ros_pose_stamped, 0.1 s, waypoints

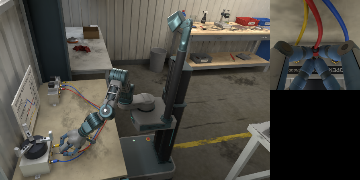R 614 376 66, 69 3 -73, 48 73 49, 9, tips 0 -18 156, 21 0 157, 0 10 152, -12 0 153. Base. Camera 416 1074 928, -20 -80 -56, -98 19 7
pose: {position: {x: 0.6144, y: 0.3759, z: 0.0660}, orientation: {x: 0.337, y: 0.865, z: 0.150, w: 0.339}}
gripper: {position: 0.0086}
thumb: {thumb_x: 0.0000, thumb_y: -0.0175, thumb_z: 0.1557}
index: {index_x: 0.0209, index_y: 0.0000, index_z: 0.1573}
middle: {middle_x: 0.0000, middle_y: 0.0101, middle_z: 0.1524}
ring: {ring_x: -0.0119, ring_y: 0.0000, ring_z: 0.1529}
base: {forward: 0.0000, left: 0.0000, turn_left: 0.000}

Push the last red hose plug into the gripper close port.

pose: {position: {x: 0.6241, y: 0.3759, z: 0.0662}, orientation: {x: 0.356, y: 0.859, z: 0.139, w: 0.340}}
gripper: {position: 0.0000}
thumb: {thumb_x: 0.0000, thumb_y: -0.0118, thumb_z: 0.1532}
index: {index_x: 0.0077, index_y: 0.0000, index_z: 0.1513}
middle: {middle_x: 0.0000, middle_y: 0.0082, middle_z: 0.1513}
ring: {ring_x: -0.0092, ring_y: 0.0000, ring_z: 0.1520}
base: {forward: 0.0001, left: 0.0000, turn_left: 0.001}
